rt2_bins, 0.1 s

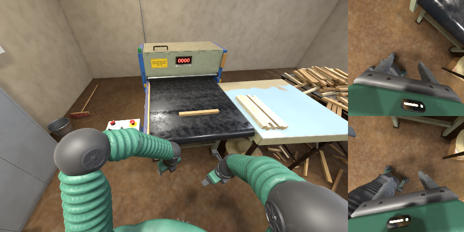R 423 -115 223, 15 14 -98, 70 -71 0, 80. L 424 124 224, 15 14 -98, 70 -71 0, 80. Base. Head 12 42. Camera 112 21 922, 73 15 -67, 21 -98 0

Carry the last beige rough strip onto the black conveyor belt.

0 128 128 128 128 128 128 69 128 128 128 128 128 128 70 128 128 128 128 128
